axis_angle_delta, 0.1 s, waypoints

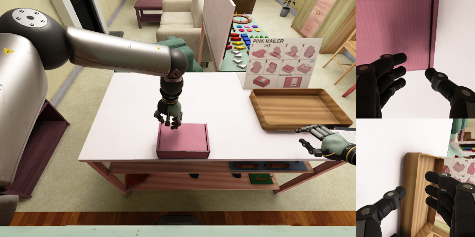R 466 -522 937, 79 22 -58, 55 17 82, 30, tips 0 -24 145, 23 23 146, 0 23 146, -23 23 146. L 542 43 937, 7 10 -99, 12 99 11, 29, tips 0 24 145, 23 -23 146, 0 -23 147, -23 -23 146. Base. Head 0 52. Camera 129 -3 1484, 62 0 -79, 0 -100 0

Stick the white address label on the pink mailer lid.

right position: -2.9 -11.1 -1.2; rotation: 0.04 -0.27 -0.96 19.1; gripper: 3.0; thumb: 0.0 0.0 0.1; index: 0.0 0.0 0.0; middle: 0.0 0.0 0.0; ring: 0.0 0.0 0.0
left position: -0.9 -0.3 -0.1; rotation: 0.16 0.16 0.97 6.7; gripper: 3.0; thumb: 0.0 0.1 0.0; index: 0.0 0.0 0.0; middle: 0.0 0.0 -0.1; ring: 0.0 0.0 0.0
base: 0.0 0.0 0.0
head: -0.1 0.0
